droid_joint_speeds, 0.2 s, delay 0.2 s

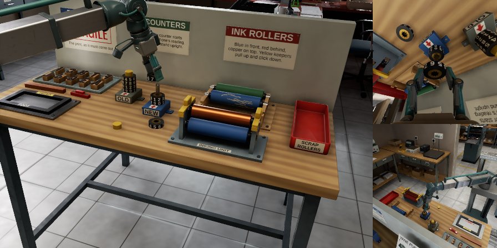R joints 33 99 135 118 -2 -80 7, 696 -433 1000, 25 -21 -95, 65 76 0, 48. Torso joints 613. Base. Camera -302 -844 1388, 85 25 -47, 30 -95 4

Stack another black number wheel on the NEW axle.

[-0.01, -0.01, -0.001, -0.001, -0.03, 0.01, 0.05, 0.59, 0.000, 0.000, 0.000, 0.00]
